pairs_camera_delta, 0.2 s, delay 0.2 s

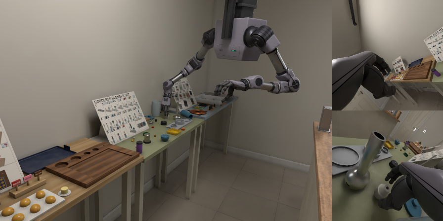R 8 27 2117, -5 97 25, -12 25 -96, 53, tips 15 13 124, 24 81 126, 5 81 125, -11 40 67, -27 37 60. L 284 -72 1303, -63 77 -13, 70 63 35, 40, tips 15 -19 124, 23 -74 125, 5 -75 125, -13 -75 122, -34 -75 109. Base. Camera 1393, 6 -97 -26

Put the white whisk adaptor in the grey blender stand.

R: position x=+0 y=+17 z=+5 rotation rx=+0.4 ry=+0.0 rz=+0.1 grip=-16 thumb thumb_x=+0 thumb_y=+7 thumb_z=+0 index index_x=-1 index_y=-10 index_z=+0 middle middle_x=+0 middle_y=-9 middle_z=+0 ring ring_x=+0 ring_y=+0 ring_z=+0 | L: position x=+0 y=+0 z=+0 rotation rx=+0.0 ry=+0.0 rz=+0.0 grip=-1 thumb thumb_x=+0 thumb_y=+0 thumb_z=+0 index index_x=+0 index_y=+0 index_z=+0 middle middle_x=+0 middle_y=+1 middle_z=+0 ring ring_x=+0 ring_y=+0 ring_z=+0 little little_x=+0 little_y=+0 little_z=+0 | base forward=+0 left=+0 turn_left=+0.0
